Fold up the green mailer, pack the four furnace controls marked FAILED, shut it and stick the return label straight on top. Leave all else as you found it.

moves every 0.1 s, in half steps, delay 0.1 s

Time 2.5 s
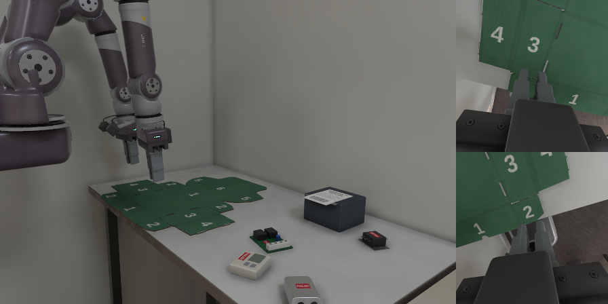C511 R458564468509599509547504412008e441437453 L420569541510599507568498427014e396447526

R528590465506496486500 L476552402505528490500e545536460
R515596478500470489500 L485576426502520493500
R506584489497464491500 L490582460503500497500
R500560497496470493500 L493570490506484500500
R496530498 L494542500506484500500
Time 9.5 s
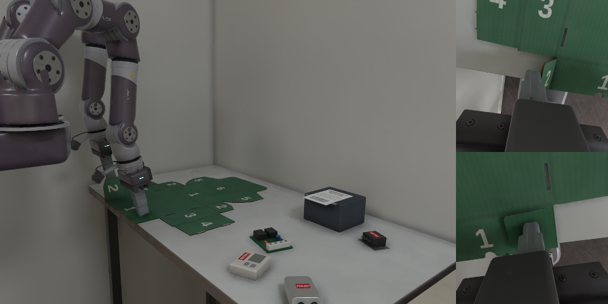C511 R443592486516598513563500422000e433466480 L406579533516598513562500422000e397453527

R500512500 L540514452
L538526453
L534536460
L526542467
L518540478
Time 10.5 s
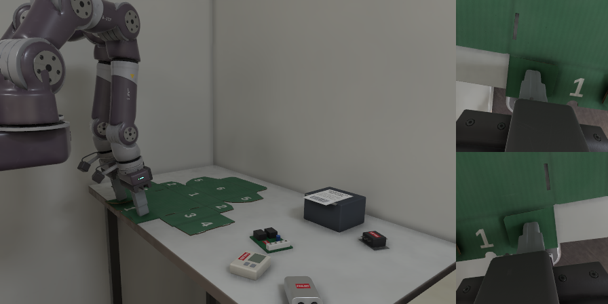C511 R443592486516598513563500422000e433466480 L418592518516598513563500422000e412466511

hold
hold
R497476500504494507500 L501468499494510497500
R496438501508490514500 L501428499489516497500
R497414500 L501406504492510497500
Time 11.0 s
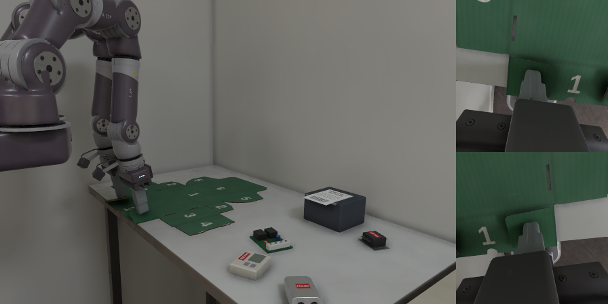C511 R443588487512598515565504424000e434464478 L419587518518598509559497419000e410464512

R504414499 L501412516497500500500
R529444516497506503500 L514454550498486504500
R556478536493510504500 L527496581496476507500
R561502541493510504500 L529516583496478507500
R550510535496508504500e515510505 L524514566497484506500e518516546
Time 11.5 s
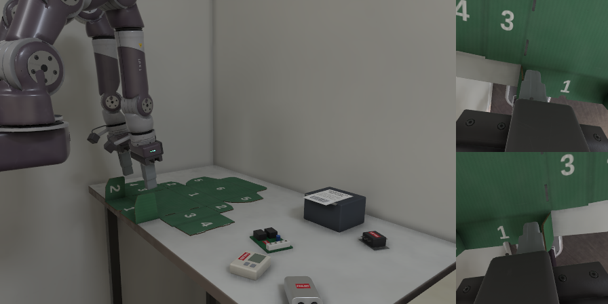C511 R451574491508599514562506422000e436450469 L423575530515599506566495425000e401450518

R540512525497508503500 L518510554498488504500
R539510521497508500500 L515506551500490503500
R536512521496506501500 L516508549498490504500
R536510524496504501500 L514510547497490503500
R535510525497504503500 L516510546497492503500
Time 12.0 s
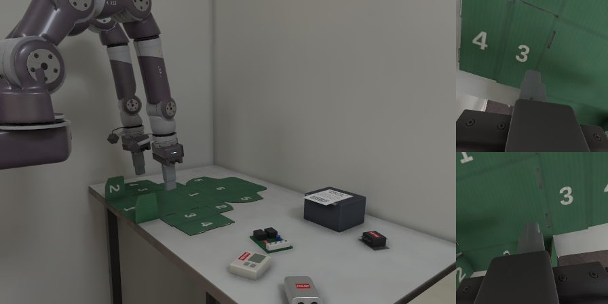C511 R462578498506599509557504418000e442455471 L428578544509599506574497433000e405454528

R535510525497504503500 L514510544498492504500
R546514531496502501500 L520512556498498504500
R564520541493496501500 L527518579497510506500
R573524552491490503500 L534522594497520508500
R580526556491488505500 L537524600495522510500
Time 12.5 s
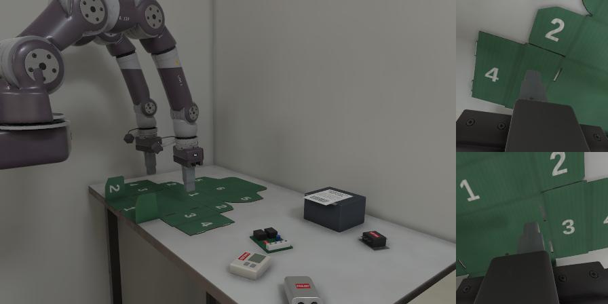C511 R476582508503600504557501418000e449464475 L434582561505600502573498432000e405462537

R565530546494490505500 L530528582496520507500
R536534524497492503500 L517536550498516504500
R513528507 L506530521501510501500
R501514501
R499502499
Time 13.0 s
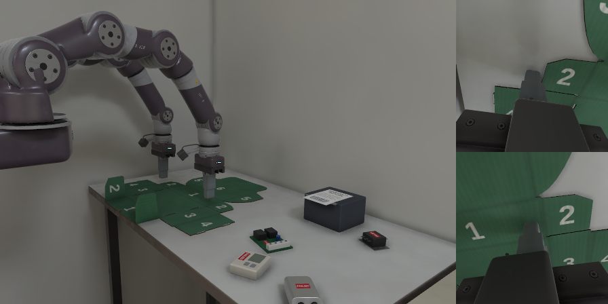C511 R488590516500600499562500422000e456482479 L440590577499600499563500422000e407479546

L500500497501500499500
hold
hold
hold
L497496497
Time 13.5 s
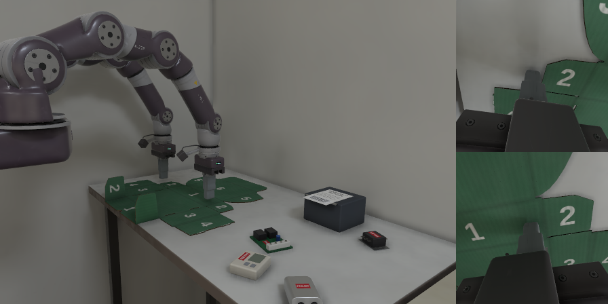C511 R488590516500600500562500422000e456482480 L440590577500600500563500422000e407480546

R497496497
L497496497
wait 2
L500498497
R500500497
R502506496 L500504497
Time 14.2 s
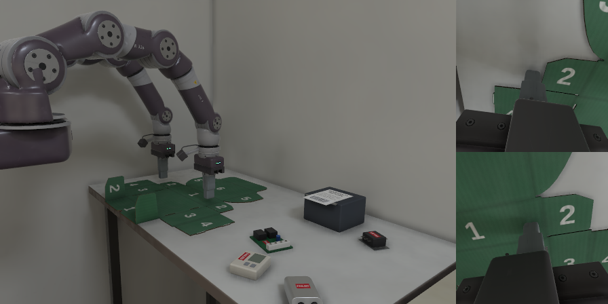C511 R488590516500600500562500422000e456482479 L440590576500600500563500422000e407479546

R503512494 L502512496
R503514494 L503514494
R500512497 L502512493
R499510499 L502510493
R499508499 L502508493
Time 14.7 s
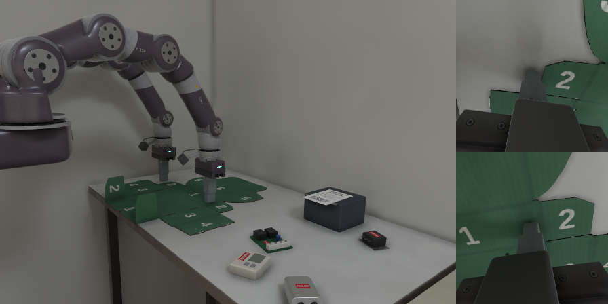C511 R488593515500600500562500422000e457484479 L440593575500600500563500422000e407482546

R499508499 L505504490
R499510499 L507500487
L507498490
L504492493
R497510497 L506480492
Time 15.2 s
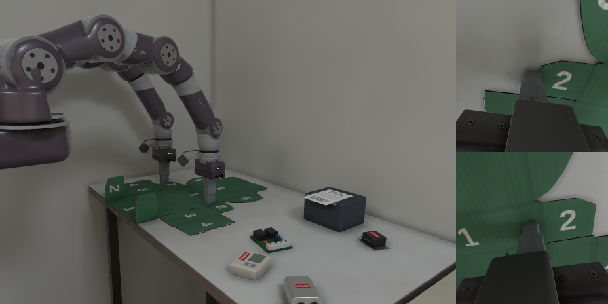C511 R488593515500600499562499422000e457486480 L441594574500600500563500422000e408483545

L507470490
L510464488
L512462483
L518460478
R497510497501498501500 L521462472
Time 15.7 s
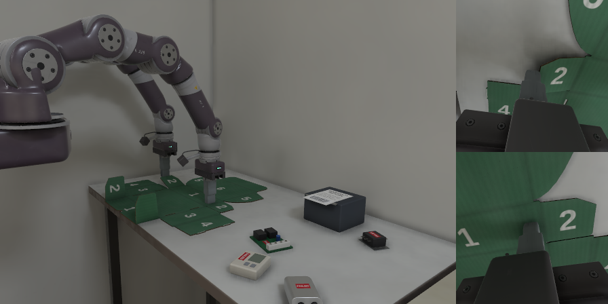C511 R488593515501600499562499422000e457485480 L442587573500600500563501422000e408476543

L525468468
L528476463
L535490456
L538502450
L540514449
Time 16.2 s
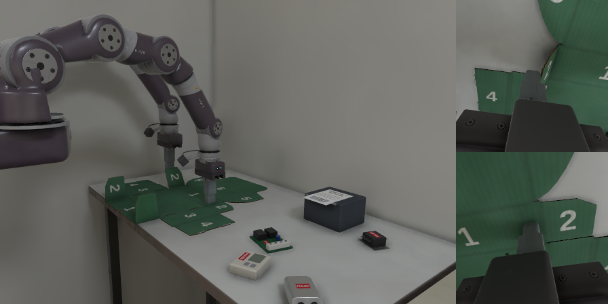C511 R488593515500600500563500422000e457485479 L449579565500600500563500422000e411471537

L537524452
L532534459
L525542465
L519540477
L512532486
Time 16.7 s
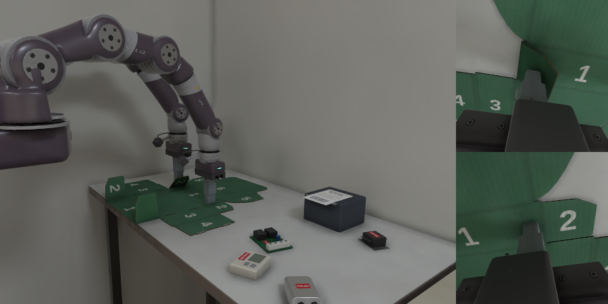C511 R488593515500600500563500422000e457485479 L458587553500600500563500422000e417478531

L504522493
L502516496
L500514497
L499514499
L499514499
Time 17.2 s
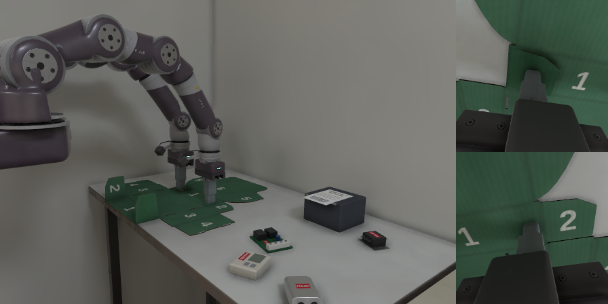C511 R488593515500600500563500422000e457486480 L460592551500600500563500422000e419483530

hold
hold
R499494496
R505482490
R528476468
R550482439
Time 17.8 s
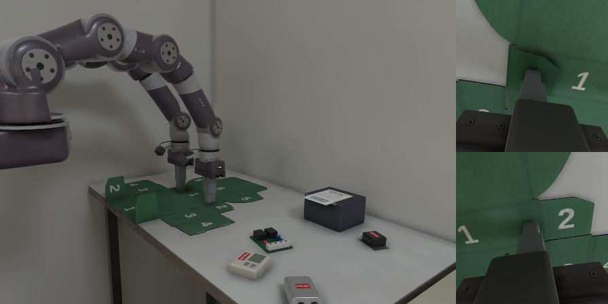C511 R489592514500600500563500422000e457484479 L460592551500600500563500422000e419483530

R560492424
R560500427
R550506439
R537512457
R518514478
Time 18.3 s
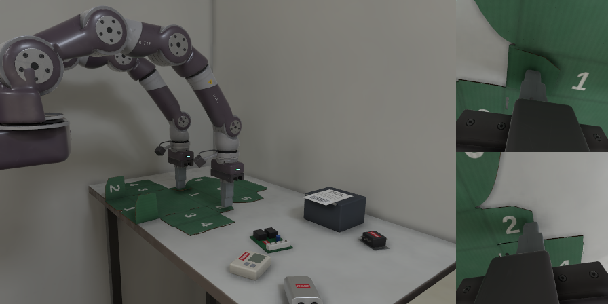C511 R503590497500600501563501422000e466481469 L460592551500600500563500422000e419483530

R504512496
R496512504
R496510507
R493504510
R490500510
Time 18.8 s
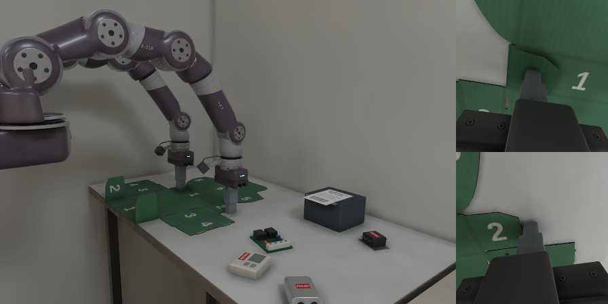C511 R504594495500600500563500422000e468484468 L460592551500600500563500422000e419483530

R493496507
R496492504
R496480504
R493470507
R490464510
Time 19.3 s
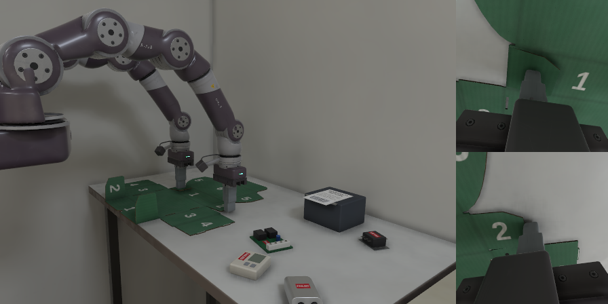C511 R504592496500600500563500422000e467482469 L460592551500600500563500422000e419483530

R488464514
R484464518
R478464523
R475468529
R471476533
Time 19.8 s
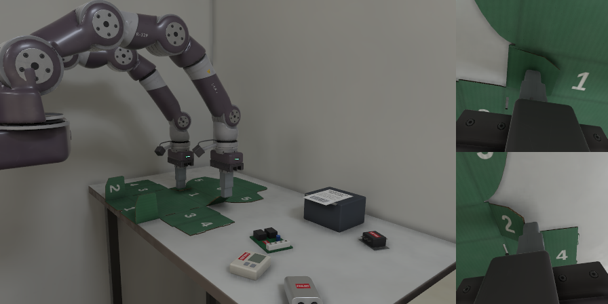C511 R501582499501600500563499422000e464474469 L460592551500600500563500422000e419483530

R465490541
R458506548
R455526551
R458540548
R466536543 L499514499
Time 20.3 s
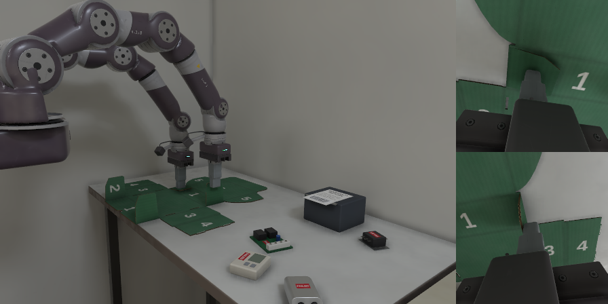C511 R492580510500600499563499422000e458474475 L460592551500600500563500422000e419483530

R471540533
R480540522
R490534512
R496524507
R497516503
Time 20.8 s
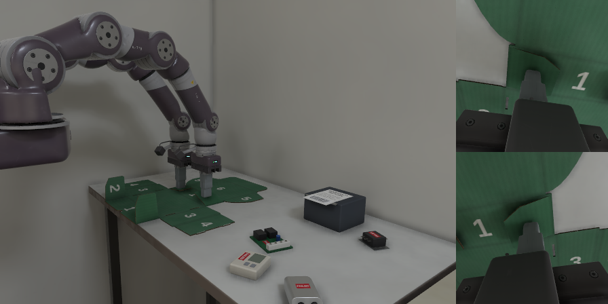C511 R485590518500600500563500422000e455483481 L460592551500600500563499422000e419483530

R500508500
hold
hold
R501466499 L499470501500502500500
R503430497 L497428500500504500510
